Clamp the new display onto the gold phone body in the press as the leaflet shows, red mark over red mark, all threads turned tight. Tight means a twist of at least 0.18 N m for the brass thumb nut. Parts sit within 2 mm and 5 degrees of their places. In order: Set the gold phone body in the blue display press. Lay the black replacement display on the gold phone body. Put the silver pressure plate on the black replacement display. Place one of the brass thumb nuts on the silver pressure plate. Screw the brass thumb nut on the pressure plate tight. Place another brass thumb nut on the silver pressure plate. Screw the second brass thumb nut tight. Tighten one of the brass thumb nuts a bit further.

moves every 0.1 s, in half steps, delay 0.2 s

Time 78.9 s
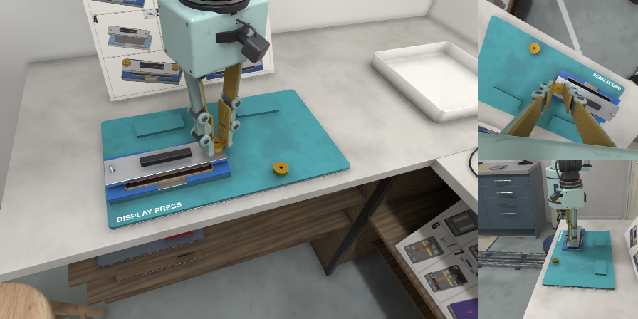C548 R494597352500600499413500451027e396474298

R500500500500582500500
R500500502500582498500
R500500500500582498500
R500500500500582498500
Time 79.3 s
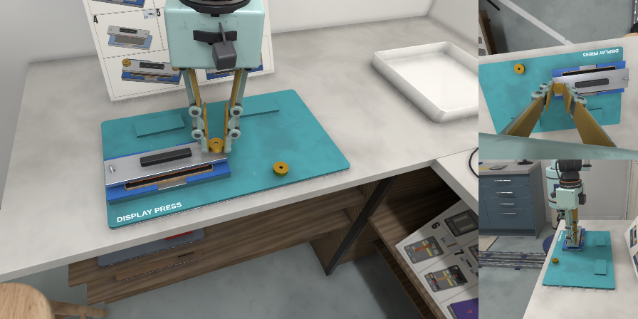C548 R494597352500600499400500509027e396474298

R500500500500584500500
R500500500500578498500
R500500500500550498500
hold
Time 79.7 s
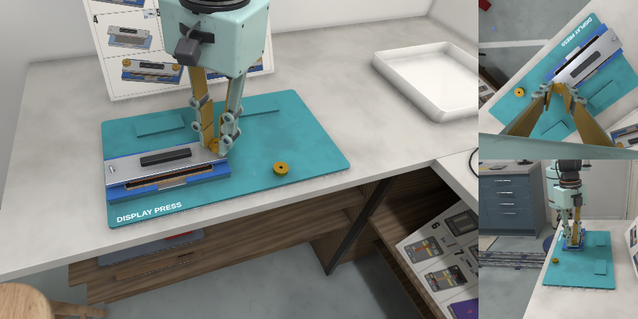C548 R494597352500600500428500569027e396474298

hold
hold
R500500502500500500511
hold
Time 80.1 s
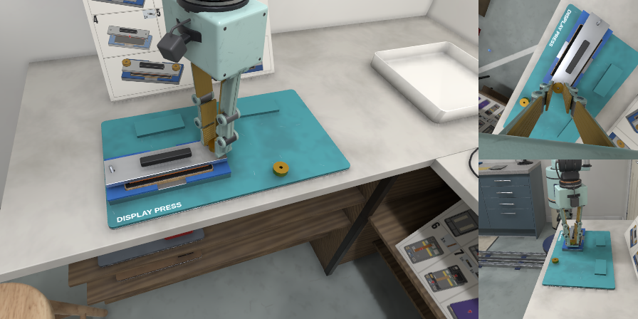C548 R494597352500600500434500575027e396473298

R500500500
hold
R500500500500480500500
R500500500500448500500
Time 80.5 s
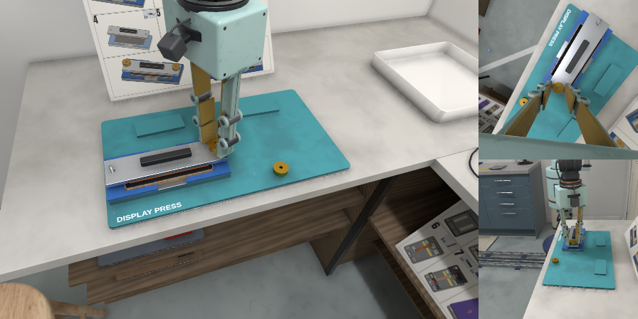C548 R494597352500600500433500574038e396473298

R500500500500426500500
R500500500500418500500
R500500500500418502500
R500500500500416502500
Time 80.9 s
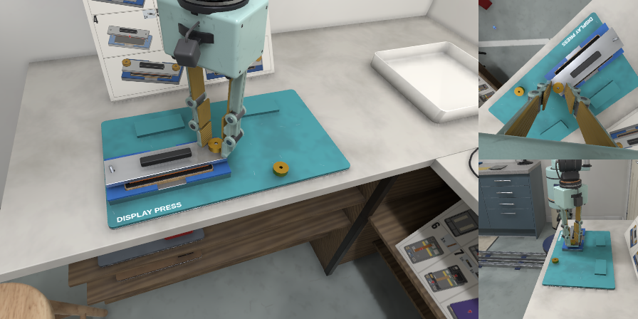C548 R494597352500600500405500530038e396473298

R500500500500416500500
R500498500500418500500
R500498500500418500500
R500502500500418500500
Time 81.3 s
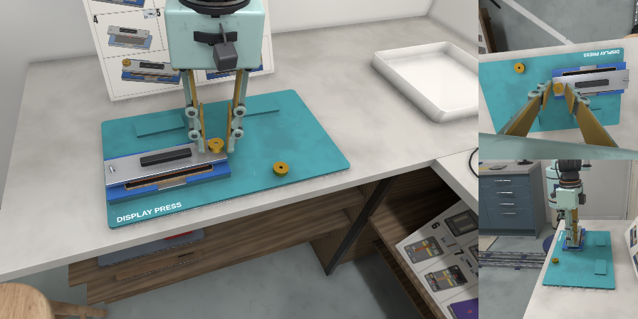C548 R494597352500600500404500471038e396473298

R500500500500418500500
R500500500500418500500
R500500500500418500500
R500500500500418500500
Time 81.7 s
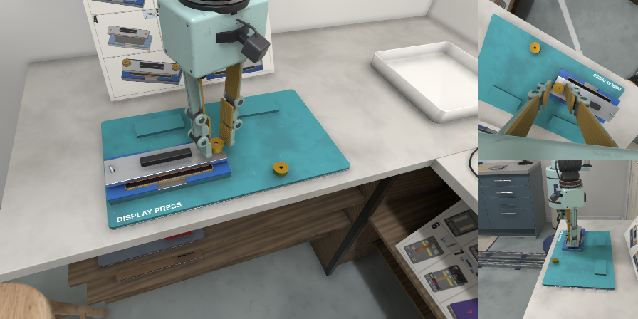C548 R494598352500600500438500422038e396473298

R500500500500416500500
R500502500500416500500
R500500500500418500500
R500498500500418500500
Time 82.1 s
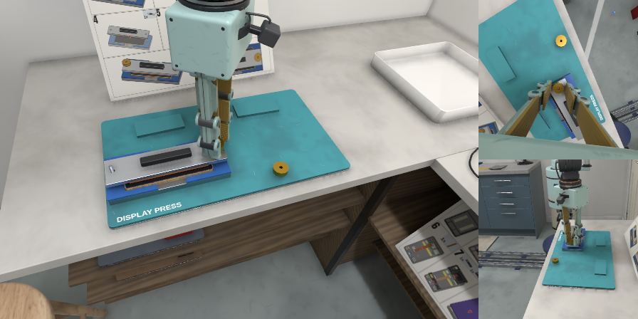C548 R494598352500600500487500401038e396473298

R500500500500418500500
R500500500500418500500
R500500500500418500500
R500500500500418500500
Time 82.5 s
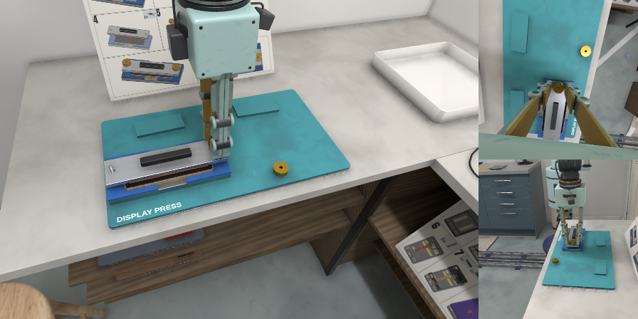C548 R494597352500600500551500414038e396473298

R500500500500418500500
R500500500498416500500
R500500500498416500500
R500500500500418500500
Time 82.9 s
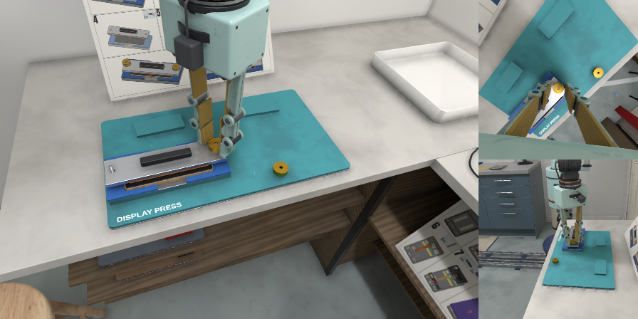C548 R494598352500600500588500452038e396473298

R500500500500418500500
R500500500500418500500
R500498500500418500500
R500500500500418500500
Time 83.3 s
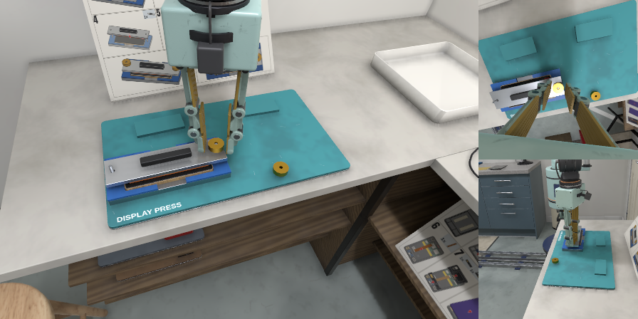C548 R494597352500600500599500510038e396473298

R500500500500418500500
R500500500500418500500
R500502500500418500500
R500500500500418500500
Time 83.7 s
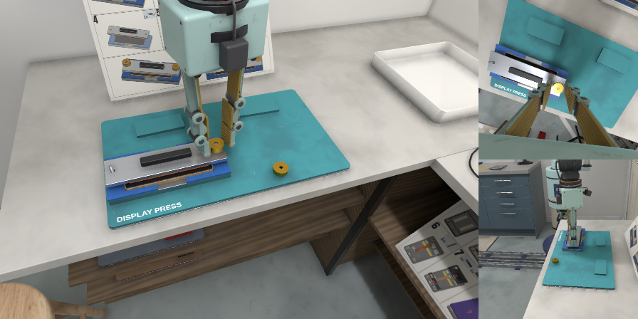C548 R494597352500600500576500565038e396473298

R500500500500416500500
R500500500500416500500
R500500500500426500500
R500500500500456500500
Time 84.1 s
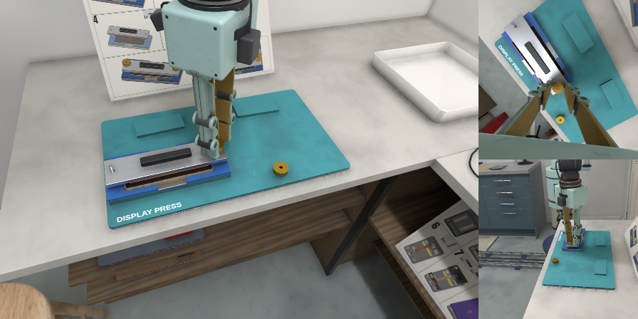C548 R494597352500600500525500597038e396473298

R500500500500484500500
R500500500
R500500500500502500462
hold
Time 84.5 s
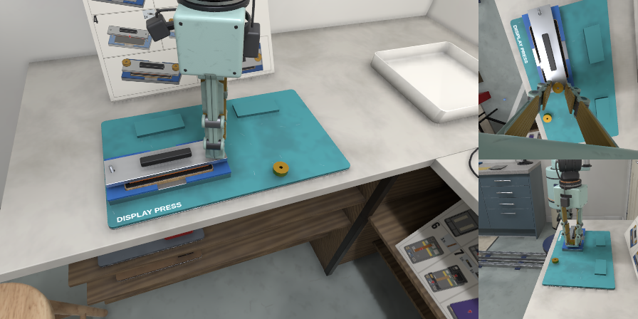C548 R494597352500600500505500600038e396473298

hold
hold
hold
hold
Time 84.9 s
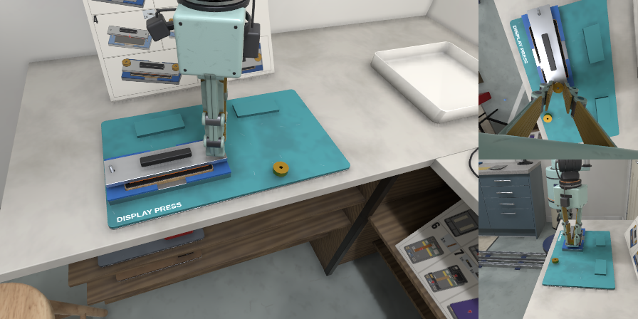C548 R494597352500600500506500600027e396473298

R500500500500506500500
R500500500500536500500
R500500500500568500500
R500500502500582500500
R500500502500584500500
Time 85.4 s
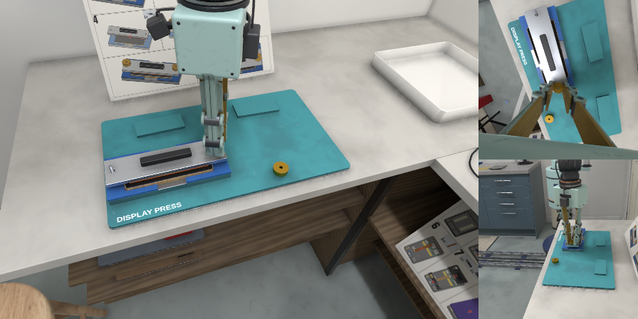C548 R494597352500600500523500597027e396473298

R500500502500584500500
R500500500500584500500
R500500500500584500500
R500500502500584500500
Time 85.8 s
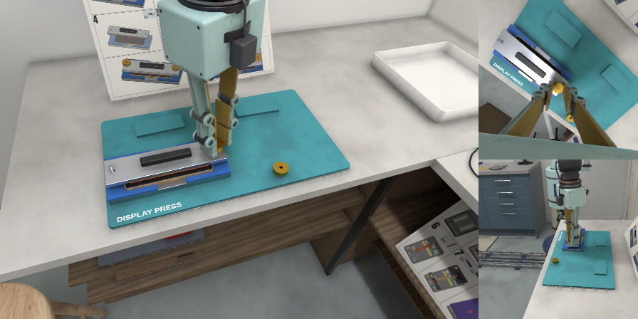C548 R494597352500600500575500566027e396473298

R500500502500584500500
R500500502500582500500
R500500502500582500500
R500500502500584500500
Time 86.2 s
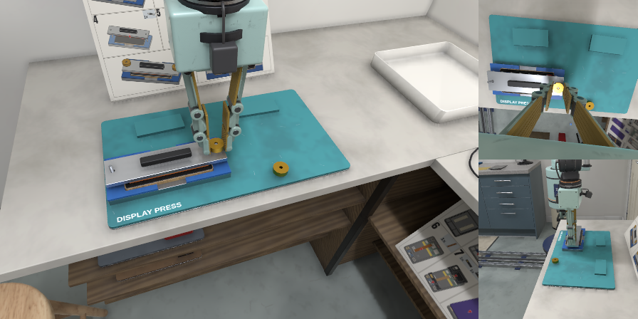C548 R494598352500600500599500511027e396473298

R500500502500584500500
R500500502500584500500
R500500502500584500500
R500500502500580498500
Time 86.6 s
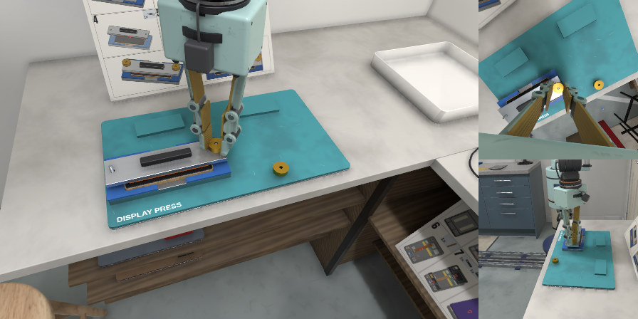C548 R494598352500600500588500453027e396474298

R500500502500552498500
R500500502500522500500
hold
hold
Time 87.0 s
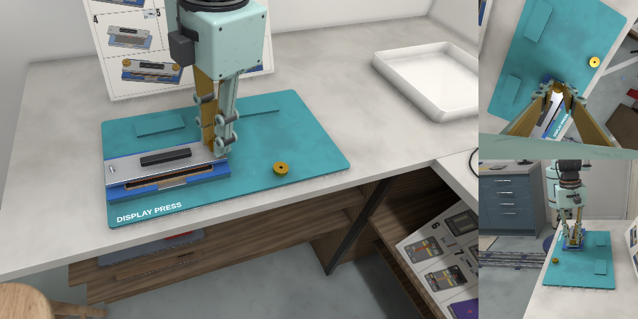C548 R494598352500600500558500418027e396473298

R500500500500498500517
hold
hold
hold
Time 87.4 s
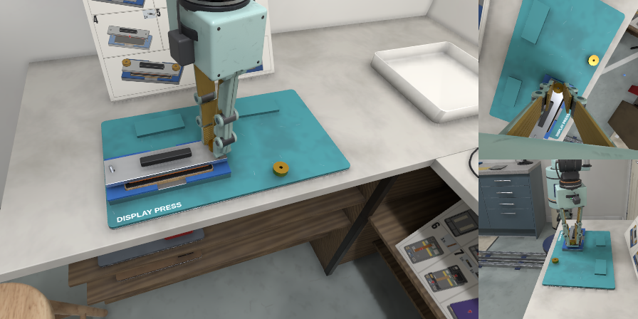C548 R494598352500600500557500418027e396474298

hold
hold
hold
hold
R500488500
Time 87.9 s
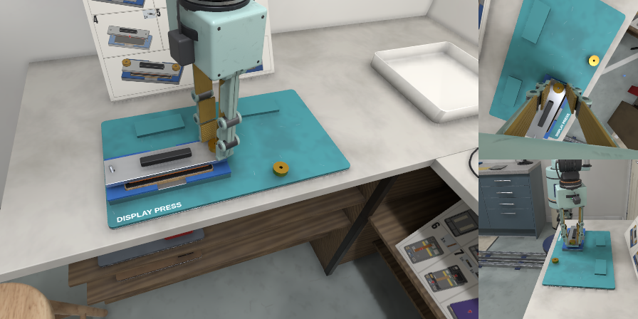C548 R494598352500600500557500418044e396474298

R502476500
R508464499500500498500
R519464497502500498500
R540474491503502496500
R564488483505502493500
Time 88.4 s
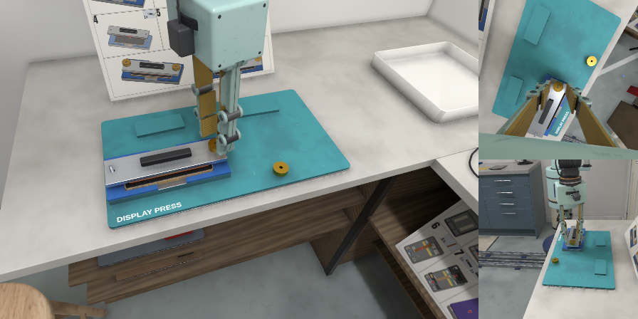C548 R495592352501600500557499418044e396471297

R587502480508502491500
R598502477508502489500
R593510481508502489500
R578518484506502489500
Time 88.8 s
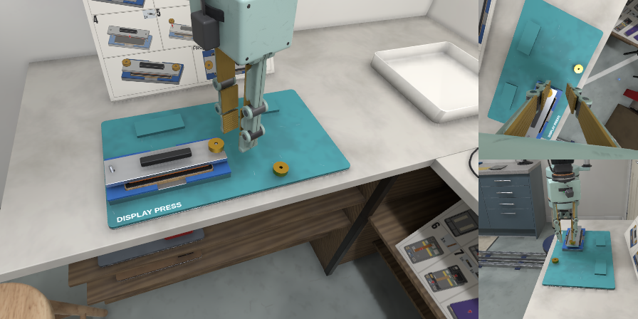C548 R509589349505600503556500417044e402484293

R555528488506502491500
R534536494503500493500
R517530497
R508516499
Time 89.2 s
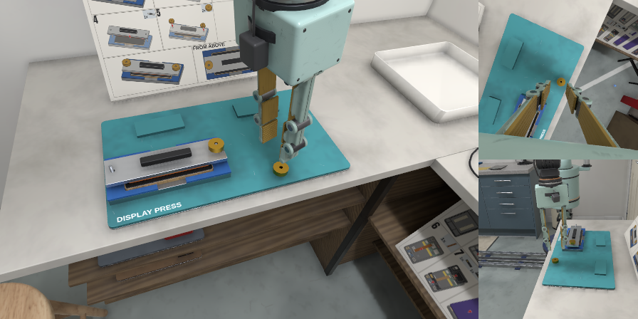C548 R522593345509599507555501417044e407499290

R504508501
R502504500
hold
hold
